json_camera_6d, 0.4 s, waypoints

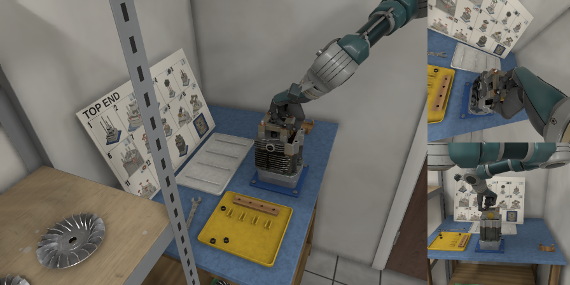R 191 -40 806, 8 80 59, -62 -42 66, 5, tips 19 32 106, 19 59 108, 6 45 62, -10 42 56, -22 42 51. Base. Camera 1443, -10 -82 -57
{"arm": {"position": [0.191, -0.040, 0.806], "rotation": [-0.783, 0.419, -0.460, -0.617, -0.424, 0.663], "gripper": 0.005, "thumb": [0.019, 0.032, 0.106], "index": [0.019, 0.059, 0.108], "middle": [0.006, 0.045, 0.062], "ring": [-0.010, 0.042, 0.056], "little": [-0.022, 0.042, 0.051]}, "base": [0.000, 0.000, 0.000]}

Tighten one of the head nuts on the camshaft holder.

{"arm": {"position": [0.190, -0.039, 0.807], "rotation": [-0.173, 0.571, -0.803, -0.983, -0.045, 0.179], "gripper": 0.007, "thumb": [0.018, 0.031, 0.106], "index": [0.019, 0.063, 0.108], "middle": [0.006, 0.044, 0.066], "ring": [-0.010, 0.041, 0.058], "little": [-0.021, 0.041, 0.052]}, "base": [0.000, 0.000, 0.000]}
